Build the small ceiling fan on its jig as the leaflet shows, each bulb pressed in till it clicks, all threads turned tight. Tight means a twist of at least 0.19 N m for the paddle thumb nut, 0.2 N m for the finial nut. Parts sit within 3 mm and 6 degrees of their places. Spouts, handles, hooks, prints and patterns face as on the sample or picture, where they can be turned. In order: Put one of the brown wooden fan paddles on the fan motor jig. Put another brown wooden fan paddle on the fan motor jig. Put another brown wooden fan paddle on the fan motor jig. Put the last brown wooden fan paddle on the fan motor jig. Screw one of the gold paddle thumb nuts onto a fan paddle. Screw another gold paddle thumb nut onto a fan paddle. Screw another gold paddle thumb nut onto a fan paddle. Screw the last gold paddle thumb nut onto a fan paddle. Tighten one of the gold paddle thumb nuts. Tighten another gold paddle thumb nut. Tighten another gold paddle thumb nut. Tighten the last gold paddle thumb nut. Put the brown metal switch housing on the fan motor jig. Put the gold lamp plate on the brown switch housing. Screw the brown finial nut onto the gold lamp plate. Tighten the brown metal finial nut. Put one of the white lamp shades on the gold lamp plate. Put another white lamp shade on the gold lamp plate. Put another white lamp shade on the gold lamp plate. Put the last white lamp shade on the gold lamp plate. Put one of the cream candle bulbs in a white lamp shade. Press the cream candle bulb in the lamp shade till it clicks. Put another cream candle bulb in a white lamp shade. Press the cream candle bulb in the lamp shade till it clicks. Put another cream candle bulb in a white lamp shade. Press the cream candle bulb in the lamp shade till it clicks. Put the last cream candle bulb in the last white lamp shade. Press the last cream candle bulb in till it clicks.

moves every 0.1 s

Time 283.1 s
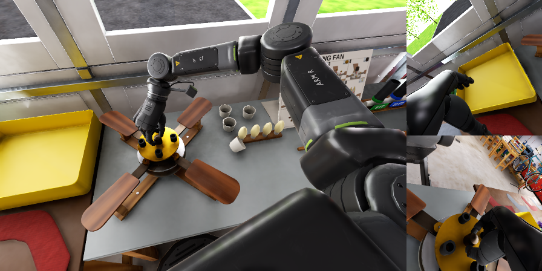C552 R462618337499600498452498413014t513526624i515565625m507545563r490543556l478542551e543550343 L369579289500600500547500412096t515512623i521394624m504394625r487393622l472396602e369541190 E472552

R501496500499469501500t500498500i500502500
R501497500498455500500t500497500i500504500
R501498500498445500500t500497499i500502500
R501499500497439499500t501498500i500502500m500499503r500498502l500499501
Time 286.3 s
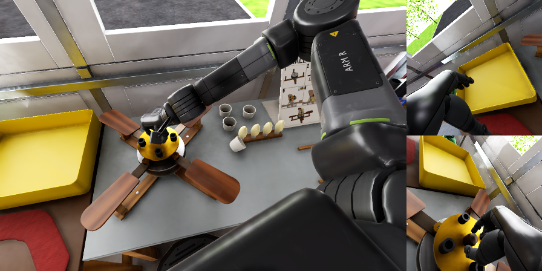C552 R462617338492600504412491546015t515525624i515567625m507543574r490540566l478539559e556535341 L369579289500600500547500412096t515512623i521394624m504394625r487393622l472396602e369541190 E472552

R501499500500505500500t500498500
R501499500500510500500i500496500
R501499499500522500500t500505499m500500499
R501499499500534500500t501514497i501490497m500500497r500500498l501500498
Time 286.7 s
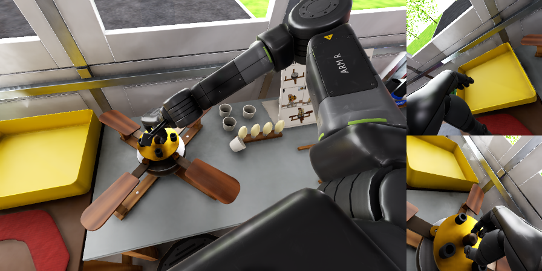C552 R462618338494600505423492563013t515526624i515564625m507544574r490540566l478539559e554537341 L369579289500600500547500412096t515512623i521394624m504394625r487393622l472396602e369541190 E472552

R501500499500547500500t502524494i503481493r500500497
R500499500500556500500t503527491i504476490m500500497l501500497e445512500
R500499500501562500500m500500497r500500497
R500499500501562500500t504527491i504475490m500500497r500500497l501500498
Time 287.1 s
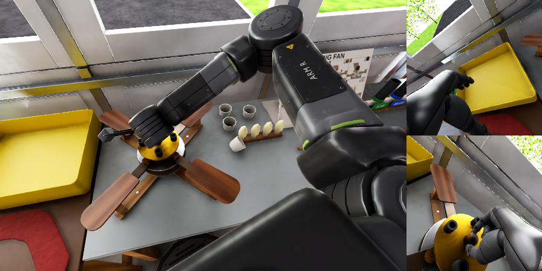C552 R462618338499600508486492599010t513528624i516562625m507544570r490540562l479539556e536542342 L369579289500600500547500412096t515512623i521394624m504394625r487393622l472396602e369541190 E472552

R501499500501563500500m500500497r500500497l500500498e440507487
R501499500500563499500t506527490i501476489m500500497r500500497l500500498e444499483 Le500499501
R499498501500563499500t512526490i492479489m500500497l500500498e447489480 Le500499499
R499498501500562499500t517525491i491479489m500500497r500501497l500501498e456488479
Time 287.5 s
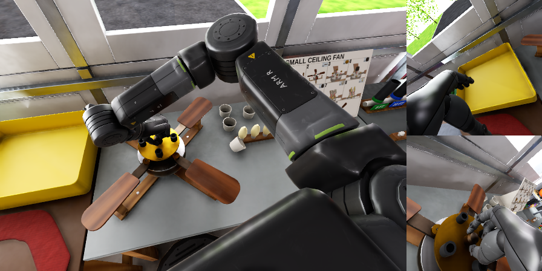C552 R463618338506600506564492576007t508530623i521561625m507544566r491540559l479539554e515544336 L369579289500600500547500412096t515512623i521394624m504394625r487393622l472396602e370541190 E472552

R502498501501562499500e466494482
R503498500501562500500t515527490i502476490m500501497l500501498e475504486
R502498500501562500500t509523492i503479492r499501499
R501499501500562500500t504519494i503483494r499501499l500501499
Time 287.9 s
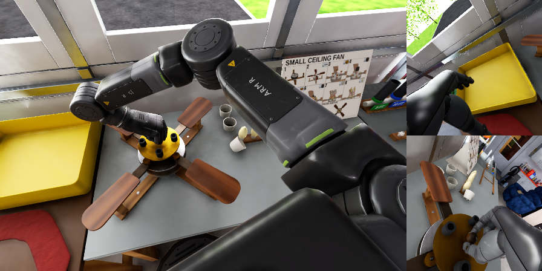C552 R463618337509600500600491503010t520529624i515563625m507545563r490541557l479541551e505545331 L370579289500600500547500412096t515512623i521394624m504394625r487393622l472396602e370541191 E472552

R501499502500563500500t501516495i502486495
R502499502500563500500t500515496r500501499
R502499501500562500500t500519494i503480492r500502499
R503499501500562500500t501523492i504475490e529508515
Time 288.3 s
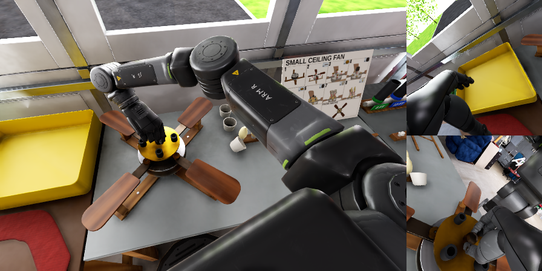C552 R463618337506600494569491428010t519529624i515563625m507545563r490543556l478541551e508552333 L370579289500600500547500412096t515512623i521394624m504394625r487393622l472396602e370541190 E472552

R503499500500562500500t502525491i505475490
R503499500500562500500i505475489
R502499500500562501500t502525491i504474489
R504499500500561501500t506526490i494474487
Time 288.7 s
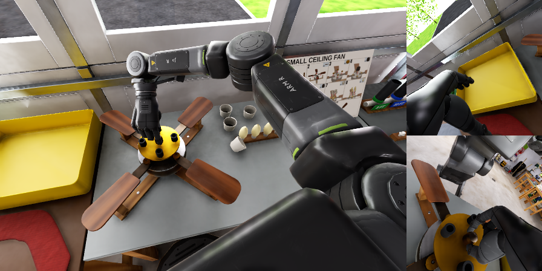C552 R463618337500600492493492401009t513530624i521562625m507545563r490543556l478541551e527553340 L370579289500600500547500412096t515512623i521394624m504394625r487393622l472396602e370541190 E472552

R504498499500554501500t510526490
R501498499499544501500t509526490i501476489
R501498499499526500500
Ri500475489
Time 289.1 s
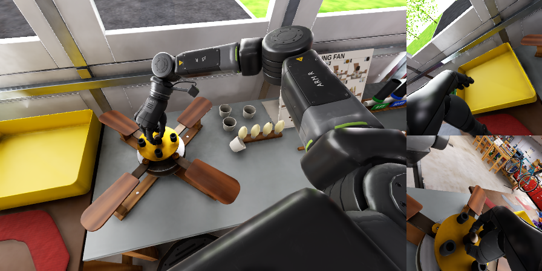C552 R462618337496600492445491417010t516529624i520562625m507545563r490543556l478541551e545551343 L369579289500600500547500412096t515512623i521394624m504394625r487393622l472396602e369541189 E472552

hold
hold
R502498498500499501500t508527490i499474488
R502499499500500500500
